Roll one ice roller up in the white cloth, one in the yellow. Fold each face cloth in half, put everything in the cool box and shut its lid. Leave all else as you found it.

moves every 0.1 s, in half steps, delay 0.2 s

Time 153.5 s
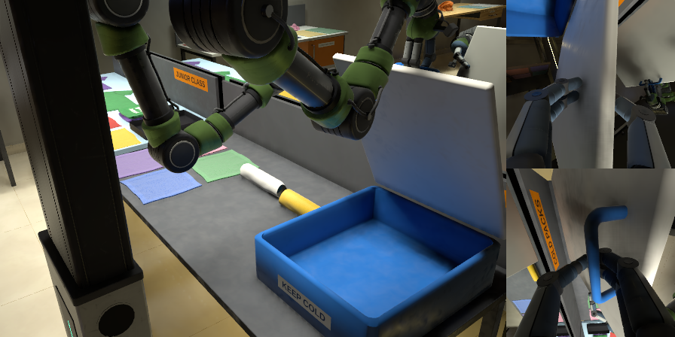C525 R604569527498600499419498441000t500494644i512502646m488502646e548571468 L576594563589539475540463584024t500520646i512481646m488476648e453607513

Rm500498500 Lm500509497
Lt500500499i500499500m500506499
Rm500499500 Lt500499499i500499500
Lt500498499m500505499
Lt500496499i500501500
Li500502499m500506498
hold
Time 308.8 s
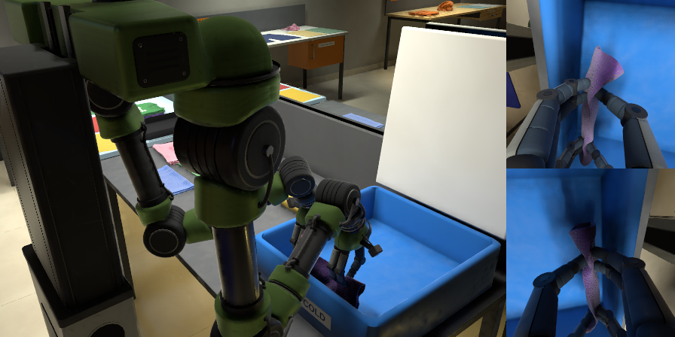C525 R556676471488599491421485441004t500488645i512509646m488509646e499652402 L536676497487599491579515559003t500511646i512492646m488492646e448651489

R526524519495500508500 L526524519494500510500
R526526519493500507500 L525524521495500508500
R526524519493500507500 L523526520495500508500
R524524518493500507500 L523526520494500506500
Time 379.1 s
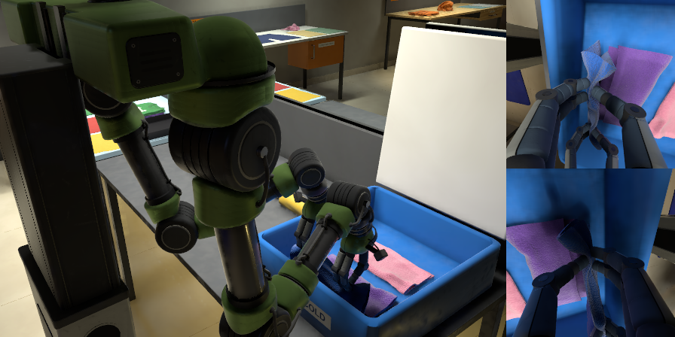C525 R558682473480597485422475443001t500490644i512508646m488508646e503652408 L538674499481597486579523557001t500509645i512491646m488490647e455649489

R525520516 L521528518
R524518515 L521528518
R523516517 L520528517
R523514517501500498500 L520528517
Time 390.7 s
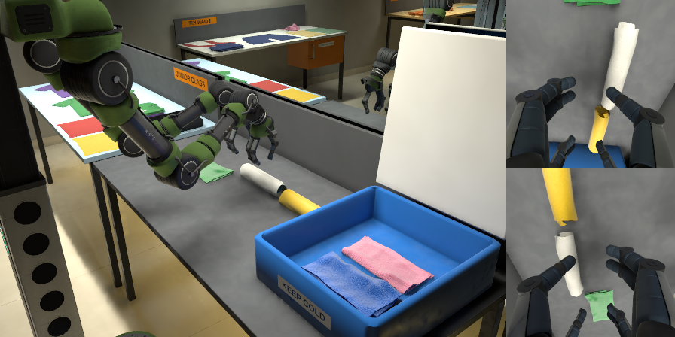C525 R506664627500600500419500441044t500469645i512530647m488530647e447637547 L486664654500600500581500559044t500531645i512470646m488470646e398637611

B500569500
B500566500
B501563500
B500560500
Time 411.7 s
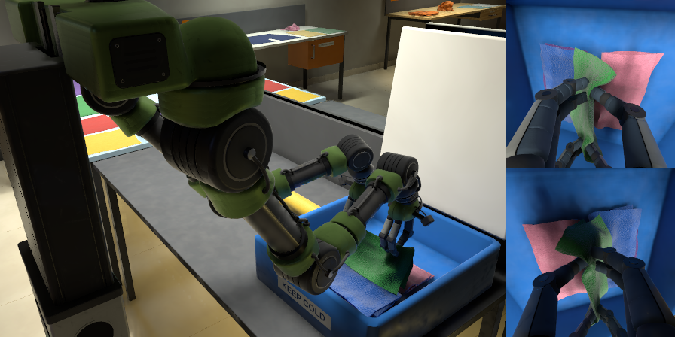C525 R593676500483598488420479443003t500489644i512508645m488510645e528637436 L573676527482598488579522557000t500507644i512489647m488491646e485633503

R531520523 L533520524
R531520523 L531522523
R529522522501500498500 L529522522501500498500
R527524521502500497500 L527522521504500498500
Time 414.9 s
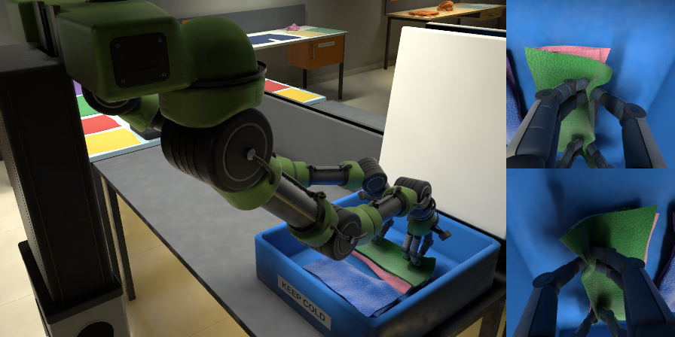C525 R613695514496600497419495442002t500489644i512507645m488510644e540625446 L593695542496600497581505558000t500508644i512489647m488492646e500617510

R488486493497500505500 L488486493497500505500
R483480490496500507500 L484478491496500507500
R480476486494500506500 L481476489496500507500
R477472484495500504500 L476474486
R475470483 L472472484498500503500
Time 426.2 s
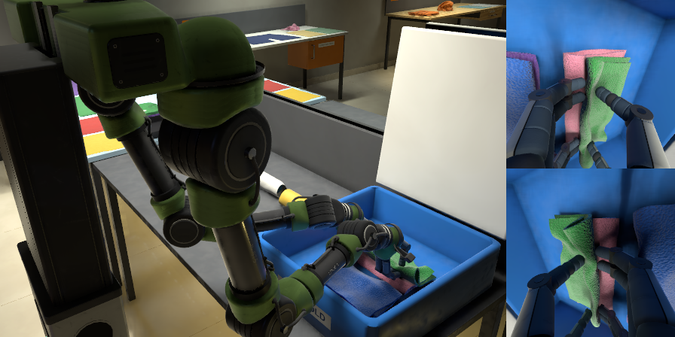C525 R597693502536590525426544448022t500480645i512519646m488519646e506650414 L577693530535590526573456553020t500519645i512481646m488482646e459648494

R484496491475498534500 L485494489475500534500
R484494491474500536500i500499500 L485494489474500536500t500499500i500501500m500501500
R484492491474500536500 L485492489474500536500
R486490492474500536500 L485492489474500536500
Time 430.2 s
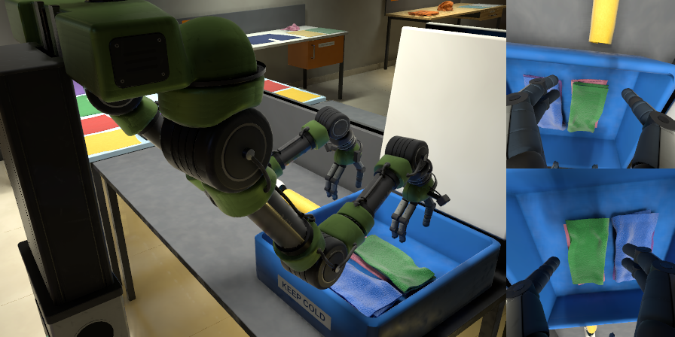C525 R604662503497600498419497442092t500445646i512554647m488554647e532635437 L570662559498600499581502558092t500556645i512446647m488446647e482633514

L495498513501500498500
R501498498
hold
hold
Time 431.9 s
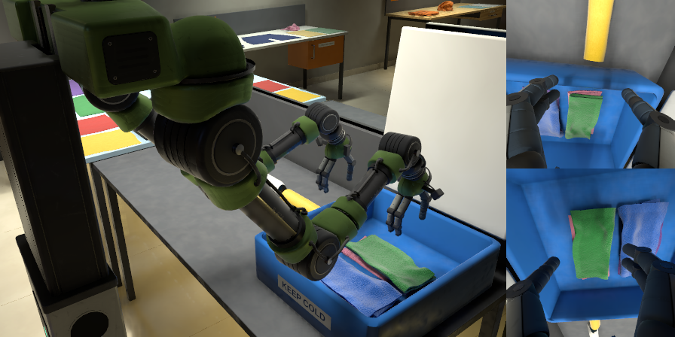C525 R602662511500600500418500442092t500445646i512554647m488554647e527634445 L564661570500600500581500558092t500556645i512446647m488446647e476633524

B502562501
L498498499 B502567502
B502570502
B502571502
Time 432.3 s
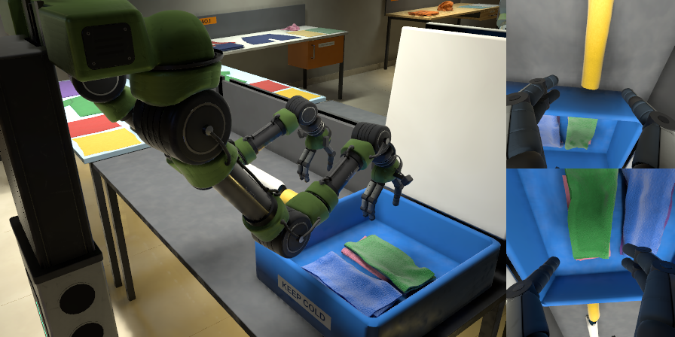C525 R589662531500600500419500442092t500445646i512554647m488554647e515634465 L551661590500600500581500559092t500556645i512446647m488446647e463633543

B502572502
B502572503
B502570502
B501567502
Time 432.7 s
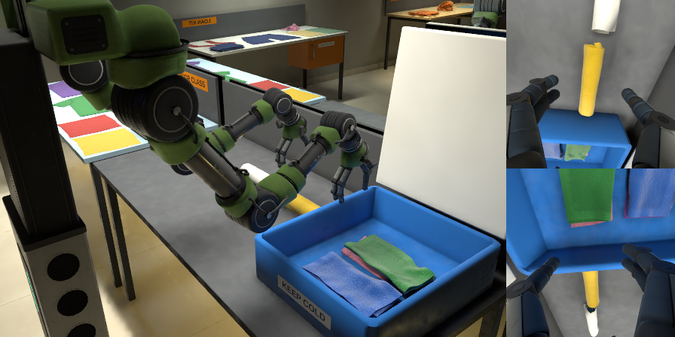C525 R572662556500600500419500442092t500445646i512554647m488554647e499634489 L533661615500600500580500559092t500556645i512446647m488446647e446633567

B501563502
B501559502
B502553502
B502545501
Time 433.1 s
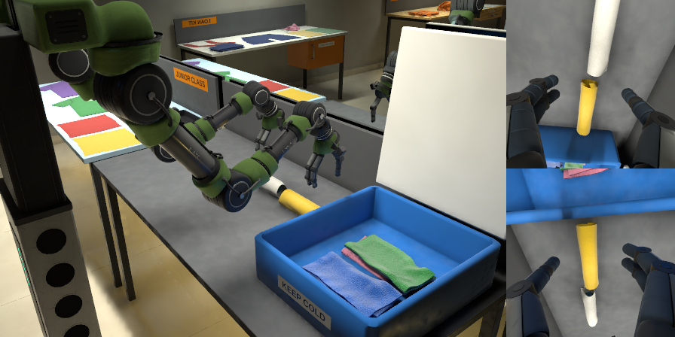C525 R556662581500600500419500441092t500445646i512554647m488554647e483634513 L517661640500600500580500560092t500556645i512446647m488446647e430633590

B501537501
B500529501
B500520501
B501511500
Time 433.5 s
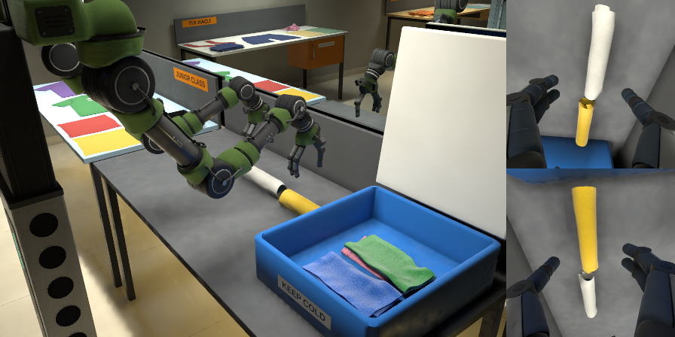C525 R544662598500600499419500441092t500445646i512554647m488554647e472634529 L505662656500600500580500560092t500556645i512446647m488446647e419632607

hold
hold
hold
hold
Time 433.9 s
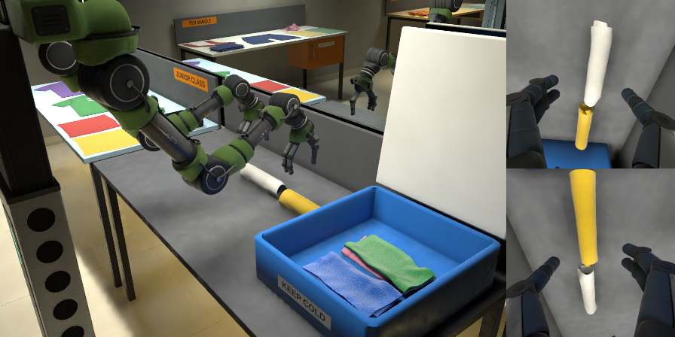C525 R541661602500600500420500441092t500445646i512554647m488554647e469634534 L502661661500600500580500560092t500556645i512446647m488446647e415633611

hold
hold
hold
hold
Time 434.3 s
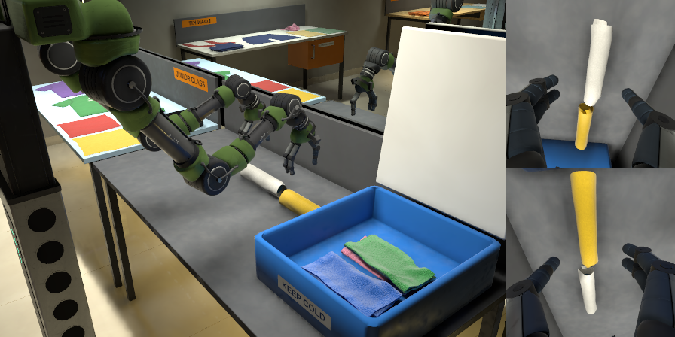C525 R542662602500600500420500441092t500445646i512554647m488554647e469634534 L502661660500600500580500560092t500556645i512446647m488446647e415633611

hold
R501508498t500502500i500499500m500499500 L503508499t500497500i500502500m500502500
R502518497t500508500i500495500m500494500 L504518500t500493500i500505500m500505500
R504532498t500502500i500499500m500498500 L508530503500502500500t500497500i500502500m500502500
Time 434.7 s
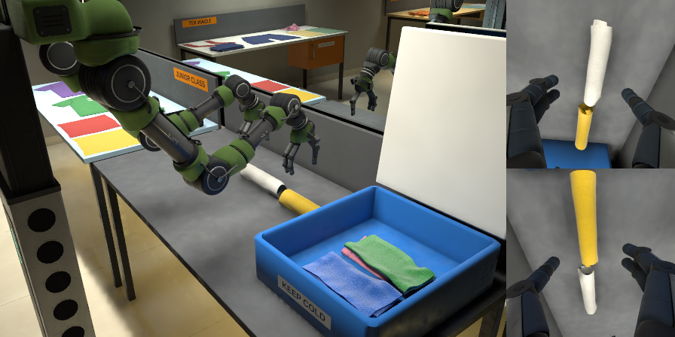C525 R541662602500600500420500441092t500445646i512554647m488554647e469634534 L502661661500600500580500560092t500556645i512446647m488446647e415633611

R505538496t500509500i500493500m500493500 L510538504
R507544497500502500500t500498500i500501500m500501500 L511544505t500502500
R508548495i500501500 L511548505
R508552495 L511552505501502498500
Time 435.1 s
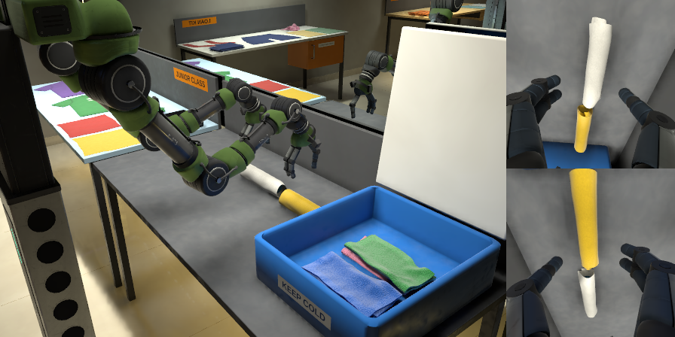C525 R542666602500600500420500441084t500449646i512551647m488550647e468635533 L504665661500600500580500560085t500551645i512449647m488449647e416632611

R505556496 L511556505
R505558496 L510560504
R504562498 L508560503500502500500
R504562498 L506560501
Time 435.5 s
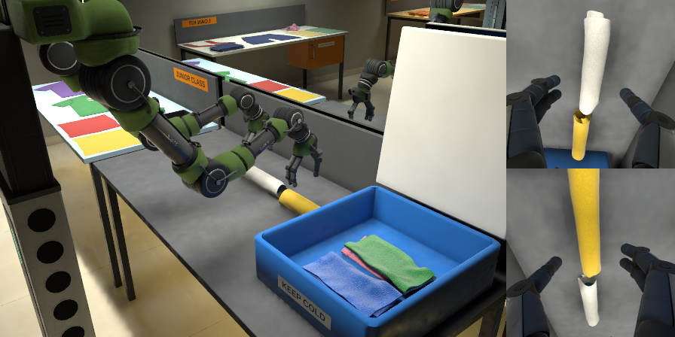C525 R544674601500600500419499441087t500448646i512552647m488551647e468636532 L506674662500600500581500559087t500553645i512449647m488449647e416632611

R503562499 L504560500
R501560498 L503562499
R501560498 L503560499
R499556497 L501558498
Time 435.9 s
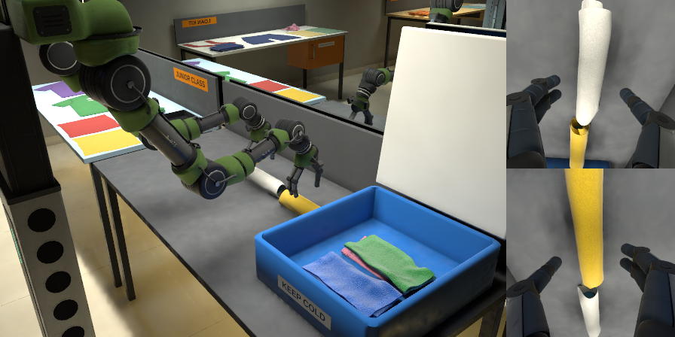C525 R545684601499600499419499441087t500448646i512552647m488551647e468636532 L507684662499600500581501558087t500553645i512449647m488449647e416632612

R499554497 L501554498
R498550499 L498550499
R498546499 L498546499
R500540500 L498542499
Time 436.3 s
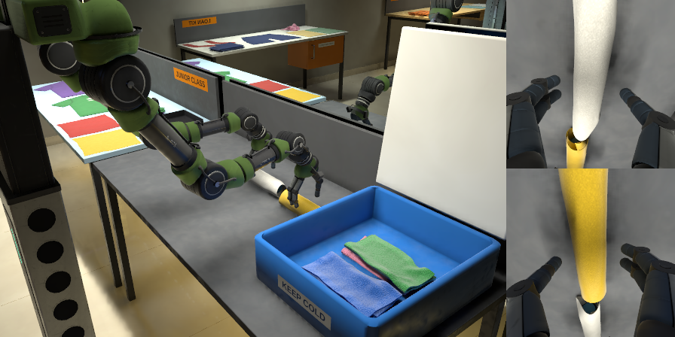C525 R545694601499600500419499441087t500448646i512552647m488551647e468636531 L508694663499600500581501558087t500553645i512448647m488449647e417631612

R498534499 L498536499
R498524499 L498524499
hold
hold
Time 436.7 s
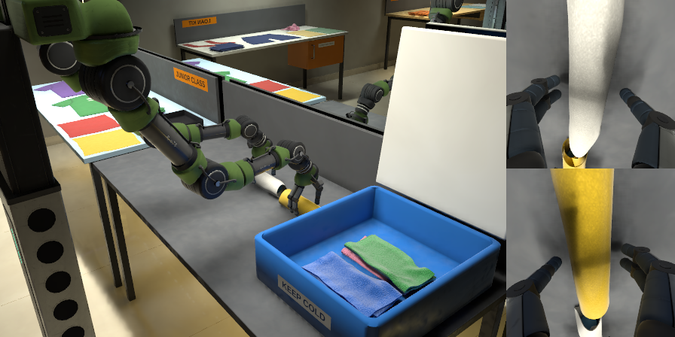C525 R545701601500600500419499441087t500448646i512552647m488551647e468636532 L508701663499600500581500558087t500553645i512449647m488449647e418630612

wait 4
R497498501
hold
hold
Rt500508500i500493500m500492500 Lt500491500i500508500m500508500
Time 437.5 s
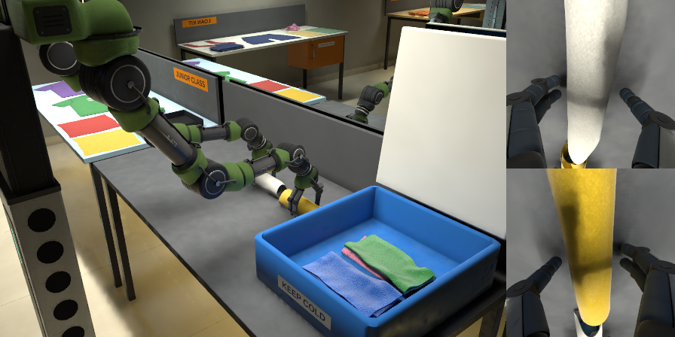C525 R545703601500600500419500441087t500448646i512552647m488551647e468636532 L508703663500600500581500558087t500553645i512449647m488449647e418630613

Rt500511500i500489500m500488500 Lt500487500i500512500m500512500
Rt500511500i500489500 Lt500488500i500512500m500512500
Rt500511500i500489500m500488500 Lt500488500i500512500m500512500
Rt500512500i500488500m500488500 Lt500488500i500512500m500512500
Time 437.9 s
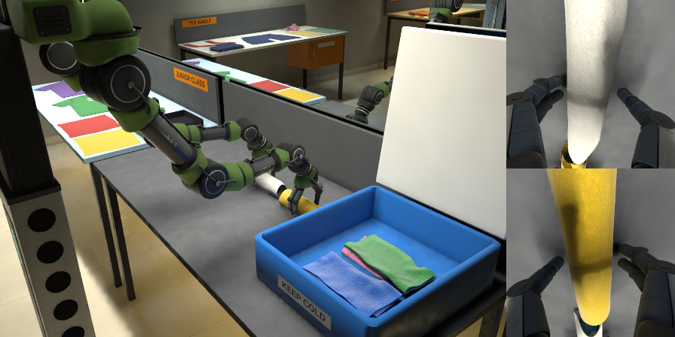C525 R545703601500600500419500441076t500453646i512547647m488546647e468636532 L508703663500600500581500558075t500546645i512454647m488454647e418630613

Rt500512500i500488500m500488500 Lt500493500i500508500m500507500
Rt500503499i500497499m500497499 Lt500493499i500506499m500506499
Rt500514497i500489498m500489498 Lt500483496i500513497m500514497
Rt500524493i500482496m500481496 Lt500474492i500521495m500521495
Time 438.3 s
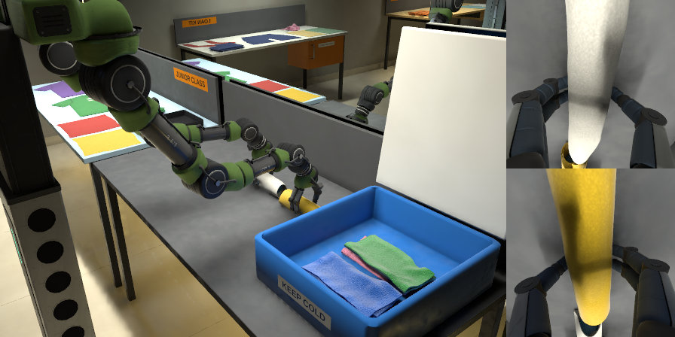C525 R545703601500600500419500441053t500465646i512535647m488535647e468636532 L508703663500600500581500558053t500535646i512465647m488465647e418630613

Rt500528491i500478495m500477495 Lt500473491i500521495m500522495
Li500521495
Rm500477494
hold
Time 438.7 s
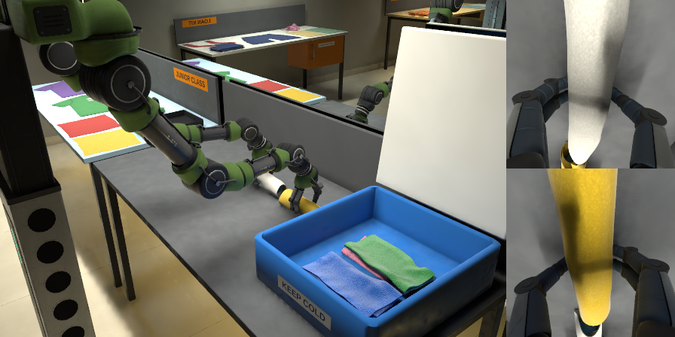C525 R545703601500600500419500441052t500466645i512535647m488535647e468636532 L508703663500600500581500558050t500533645i512466646m488465647e418630613

hold
hold
hold
hold
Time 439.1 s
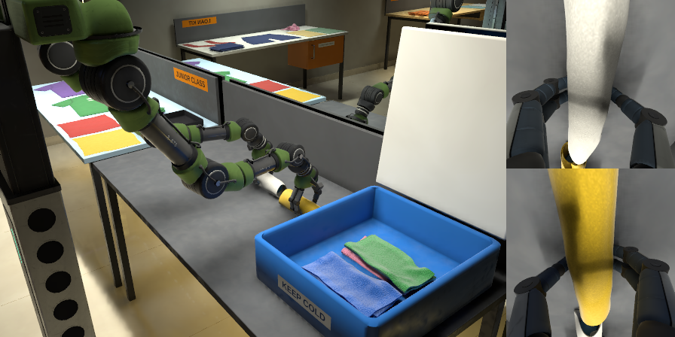C525 R545703601500600500419500441052t500467645i512536647m488535647e468636532 L508703663500600500581500558050t500533645i512466647m488465647e418630613

hold
hold
hold
hold
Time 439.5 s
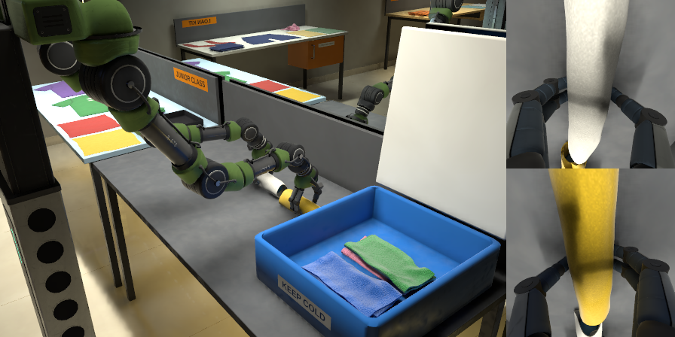C525 R545703601500600500419500441052t500467645i512536647m488535647e468636532 L508703663500600500581500558050t500533644i512465647m488465647e418630613

hold
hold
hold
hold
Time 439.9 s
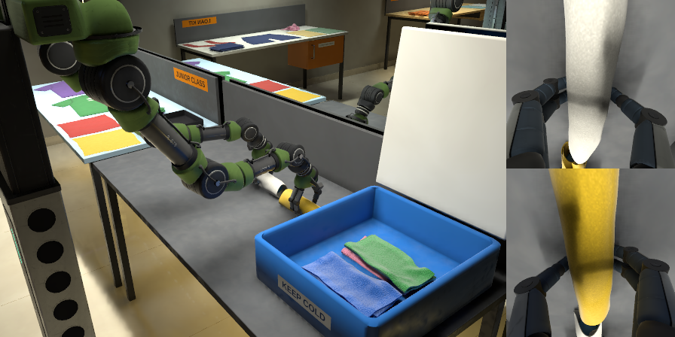C525 R545703601500600500419500441052t500466645i512536647m488535647e468636532 L508702663500600500581500558050t500532644i512465647m488465647e418630613

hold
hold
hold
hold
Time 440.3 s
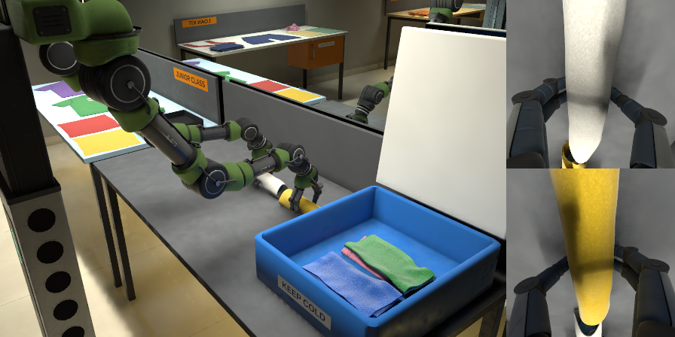C525 R545703601500600500419500441052t500466645i512536647m488535647e468636532 L508702663500600500581500558050t500532644i512465647m488465647e418630613

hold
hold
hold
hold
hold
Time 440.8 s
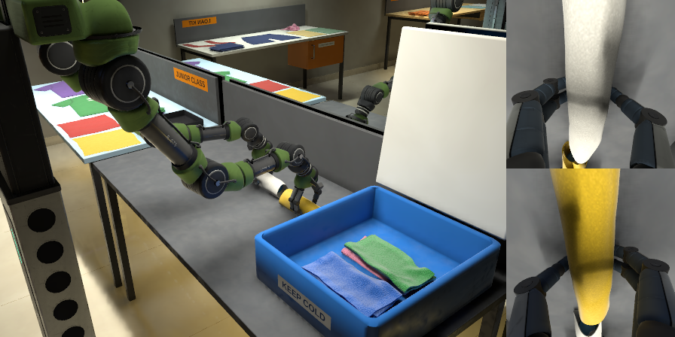C525 R545703601500600500419500441052t500466645i512536647m488534647e468636532 L508702663499600500581500558050t500532644i512465647m488465647e418630613

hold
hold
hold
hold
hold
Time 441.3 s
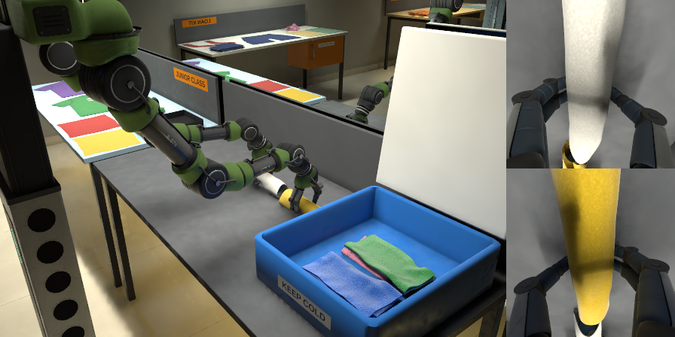C525 R545703601500600500419500441052t500466645i512536647m488534647e468636532 L508702663499600500581500558050t500532644i512465647m488465647e418630613

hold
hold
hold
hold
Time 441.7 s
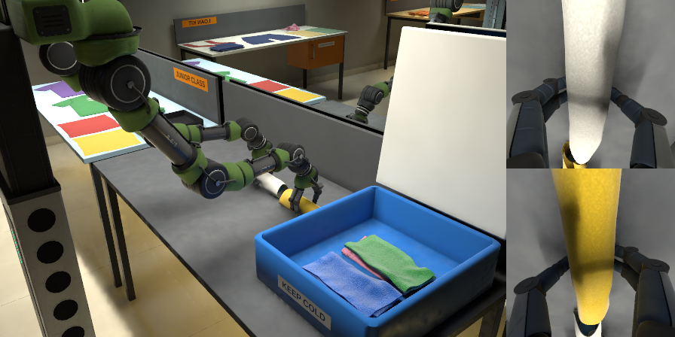C525 R545703601500600500419500441052t500466645i512536647m488534647e468636532 L508702663499600500581500558050t500532644i512465647m488465647e418630613

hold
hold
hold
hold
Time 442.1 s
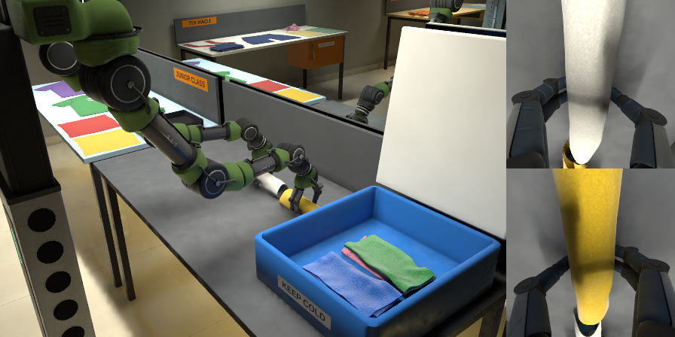C525 R545703601500600500419500441052t500466645i512536647m488534647e468636532 L508702663500600500581500558050t500532644i512465647m488465647e418630613

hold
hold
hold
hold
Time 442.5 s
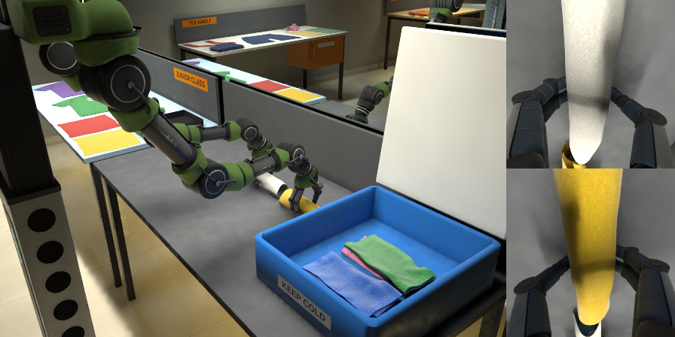C525 R545703601500600500419500441051t500467645i512536647m488534646e468636532 L508703663500600500581500558050t500532644i512465647m488465647e418630613

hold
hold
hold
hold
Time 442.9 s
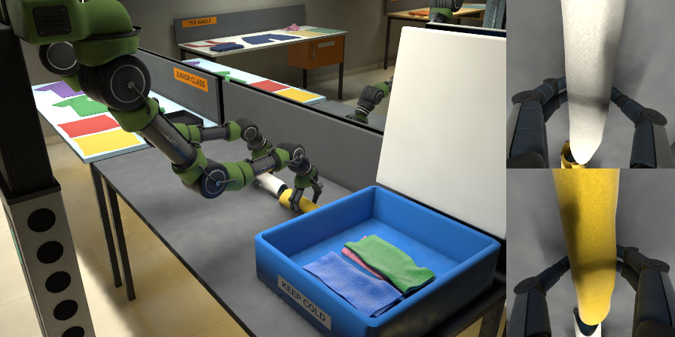C525 R545702601500600500419500441052t500467644i512536647m488535646e468636532 L508703663500600500581500558050t500532644i512465647m488465647e418630613

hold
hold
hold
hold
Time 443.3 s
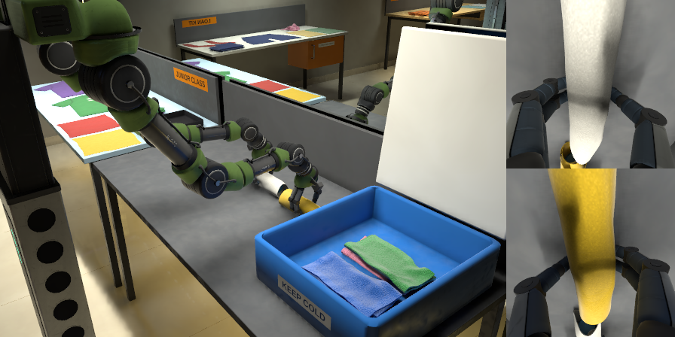C525 R545702601500600500419500441052t500467644i512536647m488535647e468636532 L508703663500600500581500558050t500532644i512465647m488465647e418630613

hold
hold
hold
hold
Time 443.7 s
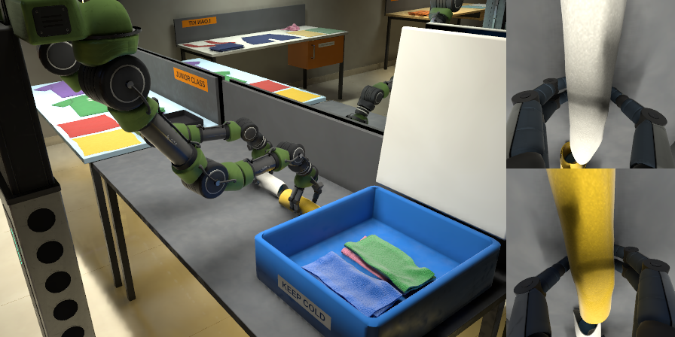C525 R545702601500600500419500441052t500467644i512536647m488536647e468636532 L508703663500600500581500558050t500532644i512465647m488465647e418630613

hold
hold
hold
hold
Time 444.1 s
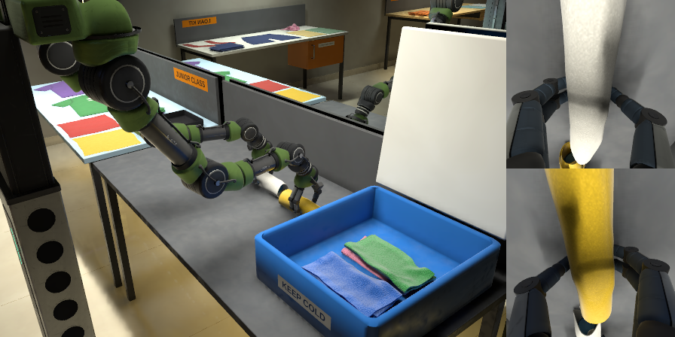C525 R545702601500600500419499441052t500467644i512536647m488536647e468636532 L508703663500600500581500558050t500532644i512465647m488465647e418630613

R498492499 L498486499
R498482499 L498474499
R498468499501500498500 L498462499
R498456499 L497452498
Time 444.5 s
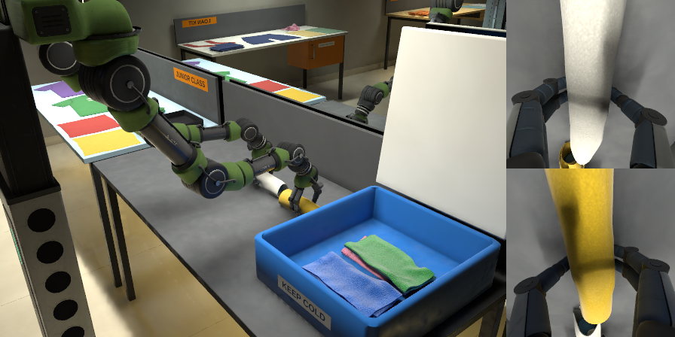C525 R545702601500600500419499441052t500467644i512536647m488536647e468636532 L508702663500600500581500558050t500532644i512465647m488465647e418630613

R498448499 L495442497499500497500
R498442499 L496438495
R498438499 L495436497
R500436500 L495436497
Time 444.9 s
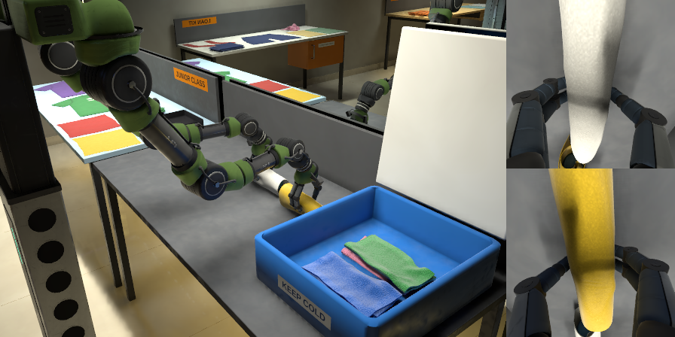C525 R545697601500600500419500441051t500467644i512535647m488536647e467637531 L508697663500600500581500558050t500532644i512465647m488465647e417631612

R500434500500502500500 L493434496
R500432500 L491432495
R500428500 L489430491
R498426499 L486430489
